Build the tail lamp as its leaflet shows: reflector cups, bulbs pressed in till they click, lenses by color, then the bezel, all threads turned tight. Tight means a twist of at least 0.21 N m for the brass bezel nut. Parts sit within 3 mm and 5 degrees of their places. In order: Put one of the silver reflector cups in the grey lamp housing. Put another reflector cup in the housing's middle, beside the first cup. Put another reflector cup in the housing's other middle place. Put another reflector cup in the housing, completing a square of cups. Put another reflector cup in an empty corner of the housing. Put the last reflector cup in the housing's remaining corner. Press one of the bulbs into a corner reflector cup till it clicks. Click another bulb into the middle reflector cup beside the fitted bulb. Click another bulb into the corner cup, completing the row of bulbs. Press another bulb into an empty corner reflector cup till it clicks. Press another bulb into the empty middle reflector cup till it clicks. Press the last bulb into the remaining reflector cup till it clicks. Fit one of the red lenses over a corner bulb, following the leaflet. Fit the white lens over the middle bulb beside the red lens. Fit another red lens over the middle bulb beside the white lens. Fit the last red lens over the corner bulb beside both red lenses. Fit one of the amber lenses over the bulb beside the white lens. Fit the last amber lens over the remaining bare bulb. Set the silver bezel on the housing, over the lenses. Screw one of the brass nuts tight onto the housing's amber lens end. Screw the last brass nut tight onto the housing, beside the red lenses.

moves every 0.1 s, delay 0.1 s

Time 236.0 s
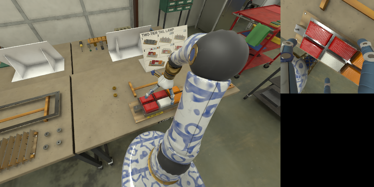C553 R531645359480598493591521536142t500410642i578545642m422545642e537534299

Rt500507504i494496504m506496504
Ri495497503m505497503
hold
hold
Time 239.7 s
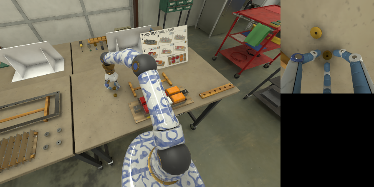C553 R453669396500600500422500563039t500472647i524514647m476514647e505575341

hold
hold
Rt500506500i495497500m505497500
Rt500512500i490494500m510494500
Rt500503499i496498499m504498499
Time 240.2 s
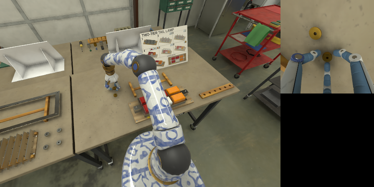C553 R453670396500600500422500563037t500473647i523513647m477513647e505576342

Rt500506497i491495496m509495496
Rt500507497i490494495m509495495
Rm509495496
hold
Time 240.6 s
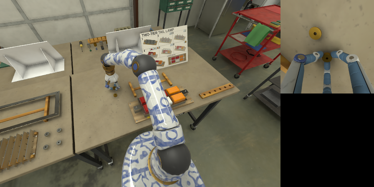C553 R453670396500600500422500563023t500480646i517510646m483509646e505576341

hold
hold
R500488500
R500475500
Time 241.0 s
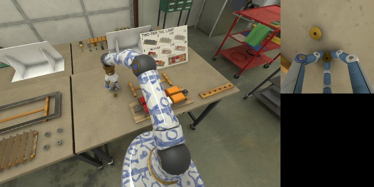C553 R453670396500600500422500563023t500480646i516510646m483509646e505576341

R502459499500498500500
R508450498500495500500
R526452497500487500500e525473489
R545462495500479499500t500508496i490495495m510495496e538470488
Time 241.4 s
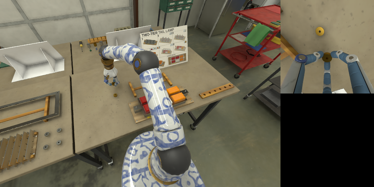C553 R454655396500600500420500560023t500480646i516510646m483509646e507569338

R559478493500473499500e546471486
R565490491500470499500
R567498491499467500500t500507497i490494495
R568499492499465500500
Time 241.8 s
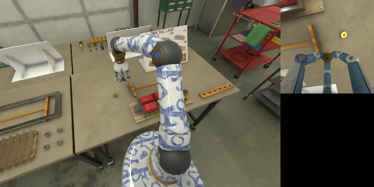C553 R476644393500600501404500529022t500481646i516510646m483510646e525556332

R568500492499463499500
R568500492500461499500
R568500492500461499500
R568500491499460499500e543498481
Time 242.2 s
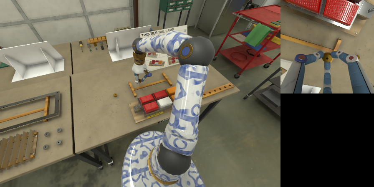C553 R504644389499600501403500476022t500481646i516510646m483510646e543550324

R567500491499460499500e543501481
R568500492500461499500e541503480
R567500492500463499500
R566500492500464499500
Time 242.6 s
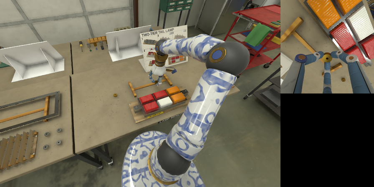C553 R533644385500600501431500427022t500481646i516510646m483510646e561550316

R565500492500466499500
R562500492500470499500
R554500493500476499500
R548501494500480499500
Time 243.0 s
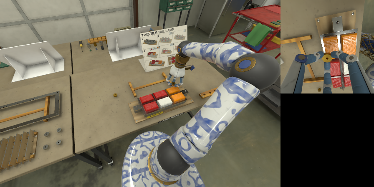C553 R559644382500600501473501404022t500481646i516510646m483510646e575553307

R539502495499485499500
R533504496500489499500
R522507497500493500500
R514509498
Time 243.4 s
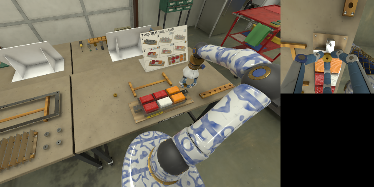C553 R577645379500600500496500400022t500481646i516510646m483510646e583557302

R507507499
R501502500500500499500
hold
hold
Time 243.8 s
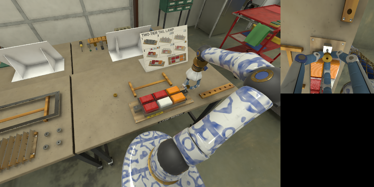C553 R581648379500600500499500400022t500481646i516510646m483510646e585558302

R500500500
R500502500
R499504499
R499506499e504504500
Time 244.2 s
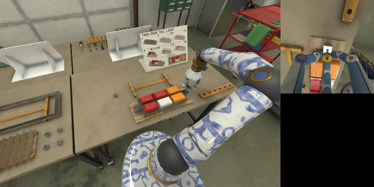C553 R580648379500600500499500400022t500481646i516510646m483510646e585558302

R499506499
R499505499
R499505499
R500506500
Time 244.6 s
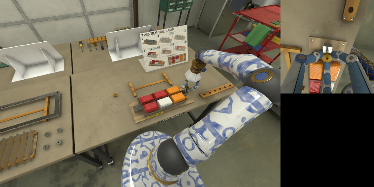C553 R580651379500600500499500400022t500481646i516510646m483510646e586560302

R500506500
R500505500
R500504500
R500504500
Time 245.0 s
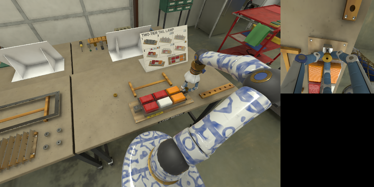C553 R580653379500600500499500400022t500481646i516510646m483510646e586561303

R500504500
R500505500
R500505500
R500504500
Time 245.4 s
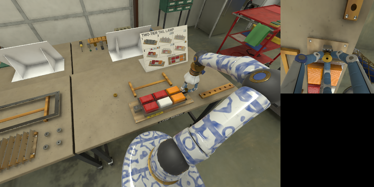C553 R580656379500600500499500400022t500481646i516510646m483510646e587561304

R500502500
R500501500
R500501500
hold
Rt500505498i492495496m510496496
Rt500506498i491494496m511495495
R500501500500501500500
R500501500500518500500t500507497
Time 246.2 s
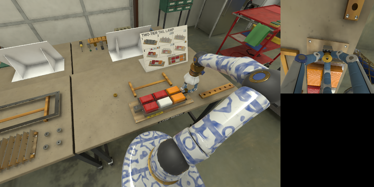C553 R580656379500600500499500400022t500481646i516510646m484510646e587562304

R500501500500541501500
R500501500500556501500
R500501500500561500500i489495495m509494495
R500501500500562500500e484489506
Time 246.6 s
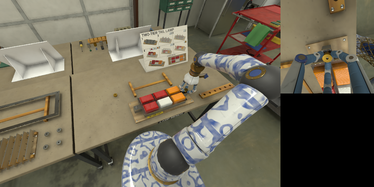C553 R580657379500600500452500412022t500481646i517509646m485511646e583558305

R500501500500563500500
R500500500500562501500
R500500500499563501500
R500501500499562501500i489496495m508493496
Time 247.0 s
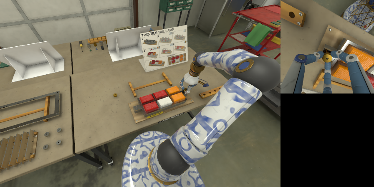C553 R580657379500600501402500483022t500481646i517509646m484510645e576554308

R500500500500561500500
R500500499500561500500
R500500500500562500500e486495505
R500501500500562501500
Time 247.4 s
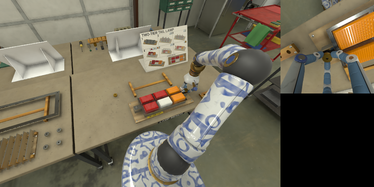C553 R580656379500600500425500566022t500481646i516510646m483510646e568550311

R500500500500562501500
R500500500500562500500
R500500500499562500500
R500500500500562500500
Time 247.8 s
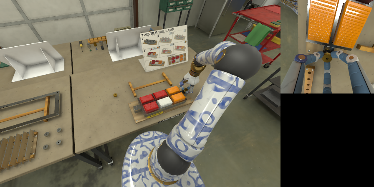C553 R580656379500600500504500600022t500481646i516510646m483510646e562548313

R500500500500561500500m510494495
R499500500500561500500e489498505
R500500500500561501500
R500500500500561501500
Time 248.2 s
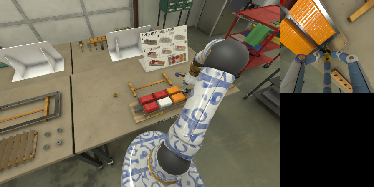C553 R580656379500600500581500559022t500481646i516510646m484510646e556548316

R499500500500561500500
R499500500500561500500
R500500500500562500500
R500500500500561500500
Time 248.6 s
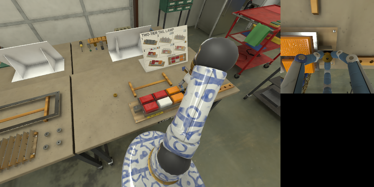C553 R580656379500600500597500474022t500481646i516510646m484510646e550547318

R499500500499561500500
R499500500499561500500
R500500500500561500500e488502506
R500500499500562500500
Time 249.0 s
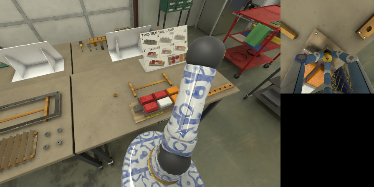C553 R580656379500600500541500409022t500481646i517510646m484510646e544548322

R500500500500561500500
R499500500499544500500
R499500500499520500500
hold
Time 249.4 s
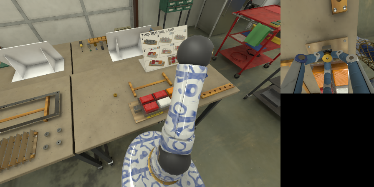C553 R580656379500600500462500407022t500481646i517510646m484510646e539549324

hold
R500500500500501500500t500504498i493497497m506496497
R500499500500502500500t500501500i498499500m501499500
R500499500500499500500t500499500i501500500m499500500e496501501
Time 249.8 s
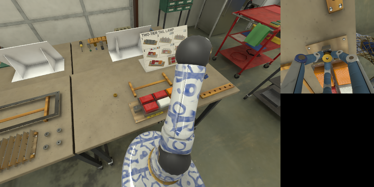C553 R580656379500600500458500409022t500480646i517510646m484510646e539549324

R500498500500493500500t500499500i501501500m499501500e496501501
R500499500500473500500t500498499i502501499m499501499
R501499500500452500500t500498500m499501500
R501499500501442500500t500499500
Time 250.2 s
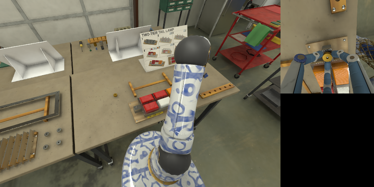C553 R580656379500600500473500404026t500478646i519511646m483511646e538549324

R500499500501440500500m499500500
R500499500500440499500
R500500500500440500500
R500500500500440500500i501501500m499501500
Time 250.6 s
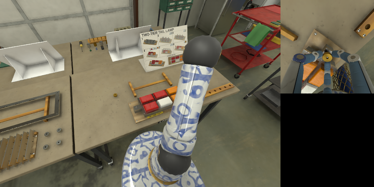C553 R580656379500600500556500417028t500477646i520511646m481511646e543548321

R500500500500440500500t500499501i501501501m498501501
R500499500500439500500e517498492
R500499500501439500500
R501499500501441500500t500499500
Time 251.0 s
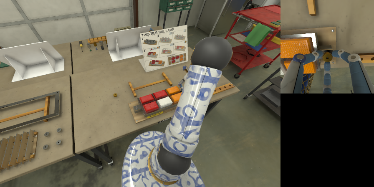C553 R580656379500600500599500490031t500477647i521512646m480512646e549547319

R500500500500441500500
R500500500499440500500
R500500500500440500500
R500500500500441500500
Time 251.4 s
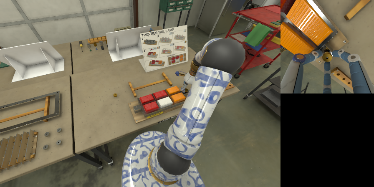C553 R580656379500600500572500570032t500476647i521512647m480512647e555547316

R500500500500440500500
R500500500500440500500
R499500500500440500500e517504492
R499500500500440500500
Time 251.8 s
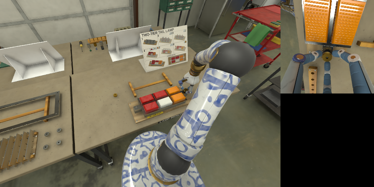C553 R580656379500600500493500600032t500476647i521512647m479512647e560548314

R500499500500439500500
R500499500500440500500
R500500499500440500500
R500500499500440500500
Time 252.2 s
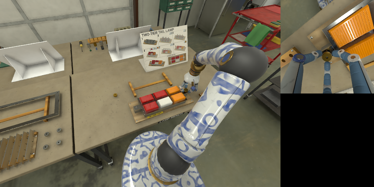C553 R580656379500600500419500558032t500476647i521512647m479512647e567550311

R500500500500441500500
R500500500500440499500e519508493
R500500500501440499500
R500500500500441500500
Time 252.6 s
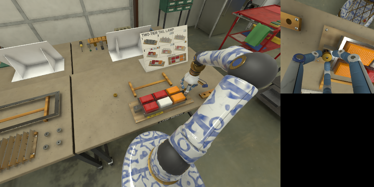C553 R580656378500600500403500475032t500476647i521512647m479512647e574553308

R500500500500442500500e520513494
R500501500500454500500
R501501500500468500500t500503500i498499500m502498500
R500501500500482500500t500505500i496498500m504497500
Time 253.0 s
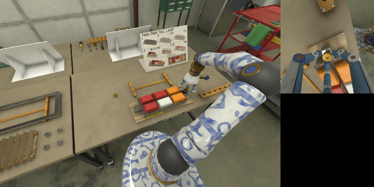C553 R580656379500600500450500413032t500476647i521512647m479512647e581557306

R500500500500492500500t500505500i496498500m505497500
R500500499500500500500t500505500i496497500m504498500
R500500500500509500500t500502499i497498498m504498498
R500500500500529500500t500506497i493496496m508496496
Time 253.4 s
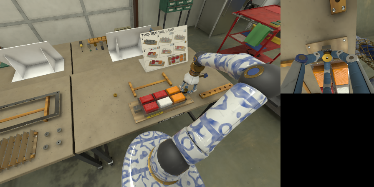C553 R580656379500600500465500406025t500480647i518510647m482510647e583558305

R500500500500547500500
R500500500500557500500i493497497m507495496
R500499500500559500500t500506497i492497496m508494495e486491504
R500499500500558500500t500507497i490496496m509493495
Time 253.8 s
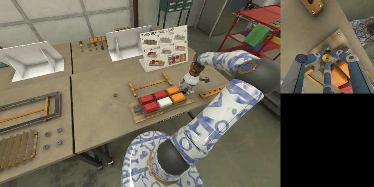C553 R580656379500600500419500441023t500481646i517509646m484510646e578555307

R500500500500559500500
R500499500500558500500t500507497
R500499500500558501500
R500499500500559501500
